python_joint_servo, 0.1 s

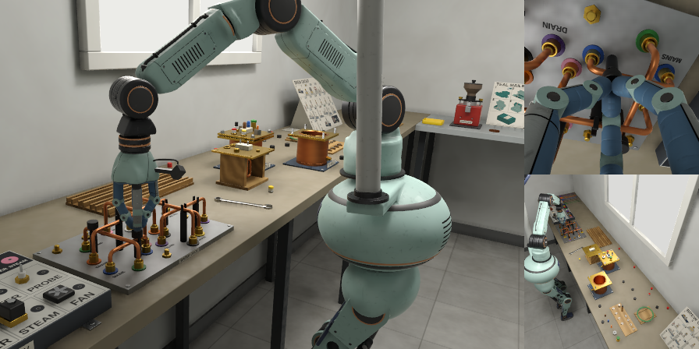R joints -59 46 78 -6 53 -12, 299 516 940, 0 0 -100, 26 97 0, 1, tips 0 -9 147, 8 4 147, -8 4 147. Torso joints 304. Base. Camera -324 1173 1306, 45 -85 -28, -88 -48 5
arm.servo_j([-1.032, 0.800, 1.367, -0.110, 0.928, -0.216])
arm.gripper.move(0.001)
arm.move_thumb(0.000, -0.009, 0.147)
arm.move_index(0.008, 0.004, 0.147)
arm.move_middle(-0.008, 0.004, 0.147)
torso.move(0.304)
base.move(0.000, 0.000, 0.000)

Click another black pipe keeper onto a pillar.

arm.gripper.move(0.000)
arm.move_thumb(0.000, -0.004, 0.146)
arm.move_index(0.002, 0.001, 0.145)
arm.move_middle(-0.002, 0.001, 0.145)
